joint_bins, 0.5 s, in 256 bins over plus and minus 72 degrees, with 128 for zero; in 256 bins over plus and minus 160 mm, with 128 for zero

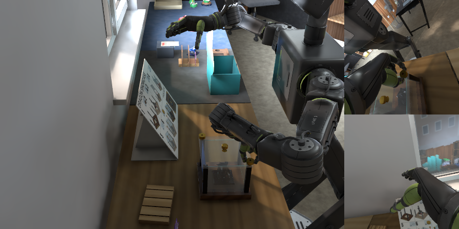R joints 95 59 -68 139 -140 67 -56, 455 -92 1278, 50 72 -48, 86 -36 35, 96, tips 15 -12 123, 21 106 124, 4 106 125, -13 107 122, -28 104 102. L joints 87 65 -97 127 121 -88 -99, 242 223 973, -1 -1 -100, 92 38 -1, 4, tips 4 -35 124, 26 -63 126, 7 -44 71, -10 -41 62, -22 -41 56. Torso joints 456. Camera 480 1144 1754, 1 -84 -54, -100 0 -2

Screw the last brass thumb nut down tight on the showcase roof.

128 128 128 128 128 128 128 255 128 128 128 128 128 128 128 128 128 128 128 128 128 128 128 128 128 128 128 128 128 128 17 120 141 130 133 115 131 128 128 128 128 128 128 128 128 128 128
